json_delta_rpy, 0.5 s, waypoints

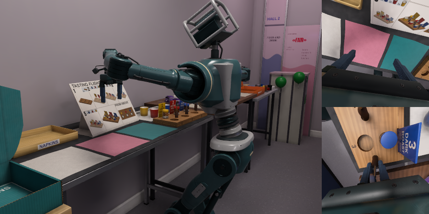R 312 -444 929, 0 0 -100, 100 -8 0, 19. L 452 268 1043, 0 0 -100, 0 -100 0, 110. Base. Camera -446 1303 1263, 50 -84 -19, -86 -51 0

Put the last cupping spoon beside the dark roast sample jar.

{"right": {"position": {"x": -0.1, "y": -1.9, "z": -2.8}, "grip": 0.13}, "left": {"position": {"x": 0.0, "y": 0.1, "z": 0.1}}, "base": {"forward": -0.2, "left": 0.1, "turn_left": 0.0}}
